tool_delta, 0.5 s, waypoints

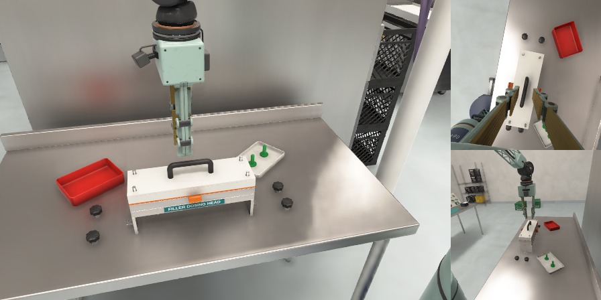R -95 425 646, -2 100 0, -28 -1 96, 40. Base. Camera 1505, 1 57 82, 100 -1 0

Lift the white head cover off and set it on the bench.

R484497555501497507499 B500500500
